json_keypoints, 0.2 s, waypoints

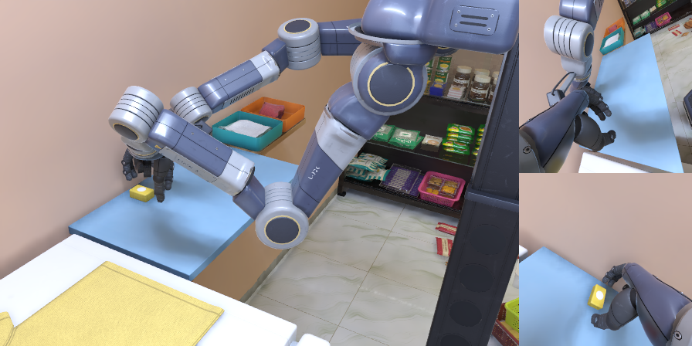R 607 163 55, 7 0 -100, 100 -6 7, 64, tips 15 7 124, 24 86 125, 6 86 125, -10 40 66, -22 39 60. L 468 273 123, 2 -3 -100, -50 87 -4, 27, tips 15 -26 124, 24 -68 125, 6 -68 125, -10 -41 66, -22 -40 59. Base. Camera -86 960 615, 40 -80 -46, -88 -47 5
{"right": {"points": [598.5, 163.4, 174.5, 565.0, 165.6, 51.8, 648.7, 160.3, 57.7], "thumb": [14.8, 7.1, 124.5], "index": [23.5, 86.1, 125.3], "middle": [6.4, 86.2, 125.1], "ring": [-10.2, 40.0, 65.8], "little": [-21.6, 38.9, 59.5]}, "left": {"points": [465.4, 277.6, 243.0, 456.4, 293.7, 122.1, 479.5, 253.3, 124.0], "thumb": [15.2, -26.0, 124.4], "index": [23.9, -67.7, 125.1], "middle": [6.2, -67.6, 125.4], "ring": [-9.6, -40.5, 66.4], "little": [-21.6, -39.6, 59.2]}, "base": [0.0, 0.0, 0.000]}

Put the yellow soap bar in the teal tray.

{"right": {"points": [599.2, 163.7, 174.3, 565.9, 165.7, 51.7, 649.3, 160.2, 57.5], "thumb": [14.9, 7.8, 124.4], "index": [23.5, 85.9, 125.2], "middle": [6.4, 86.0, 125.1], "ring": [-10.3, 39.9, 65.8], "little": [-21.1, 38.7, 58.8]}, "left": {"points": [465.4, 277.8, 242.9, 456.4, 293.9, 122.1, 479.7, 253.2, 124.0], "thumb": [15.4, -25.8, 124.5], "index": [23.9, -68.0, 125.0], "middle": [6.2, -68.0, 125.3], "ring": [-9.6, -40.5, 66.0], "little": [-21.5, -39.6, 59.3]}, "base": [0.0, 24.5, -0.001]}
